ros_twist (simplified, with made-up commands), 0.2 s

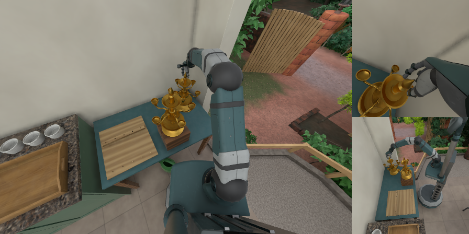R 754 144 349, 0 0 -100, 98 18 0, 6, tips -1 31 124, 31 61 125, 6 45 70. Base. Head 3 56. Camera 11 177 895, 56 3 -83, 5 -100 0

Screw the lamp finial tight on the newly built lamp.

twist: {linear: {x: 0.000, y: 0.000, z: 0.000}, angular: {x: 0.00, y: 0.00, z: 0.00}}
gripper: {position: 0.000}
thumb: {thumb_x: 0.059, thumb_y: 0.051, thumb_z: -0.007}
index: {index_x: -0.034, index_y: -0.059, index_z: -0.022}
middle: {middle_x: 0.000, middle_y: 0.000, middle_z: 0.000}
cmd_vel: {linear: {x: 0.000, y: 0.000}, angular: {z: 0.00}}
head: {pan: 0.00, tilt: 0.00}
